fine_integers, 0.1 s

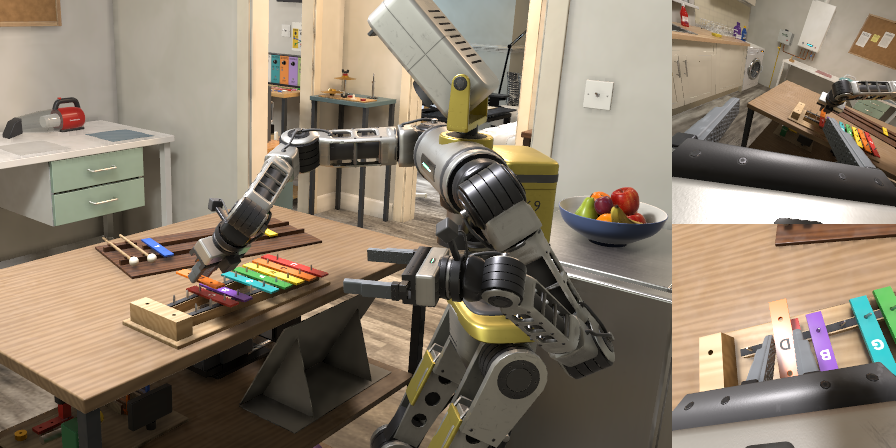R 556 -82 924, 47 -48 -74, -71 -70 1, 24. L 277 341 1091, 91 -42 -7, -41 -91 8, 110. Base. Camera 440 1417 1492, -10 -95 -29, -99 10 4
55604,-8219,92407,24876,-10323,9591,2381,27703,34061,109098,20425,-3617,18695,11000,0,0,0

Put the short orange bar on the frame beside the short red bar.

55719,-5421,91608,25057,-10191,9679,1383,27701,34039,109116,20418,-3627,18698,11000,-9,-1,-3
